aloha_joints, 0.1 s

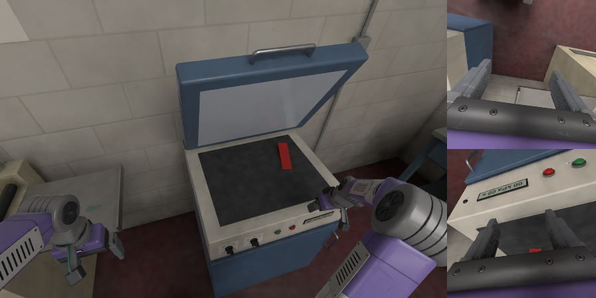R joints 47 17 -2 109 0 23 -44, 367 -512 78, 34 -7 -94, 13 99 -3, 74. L joints -14 -1 -9 120 -22 64 15, 339 220 228, 0 0 -100, 0 100 0, 94. Torso joints 213. Camera 49 -24 812, 69 -21 -69, -29 -96 0
[-0.247, -0.009, -0.161, 2.091, -0.389, 1.120, 0.267, 1.00, 0.812, 0.302, -0.026, 1.905, -0.008, 0.394, -0.770, 0.79, 0.213]

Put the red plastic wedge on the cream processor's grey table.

[-0.225, -0.062, -0.181, 2.126, -0.402, 1.125, 0.228, 1.00, 0.789, 0.372, 0.017, 1.845, 0.052, 0.269, -0.741, 0.79, 0.213]
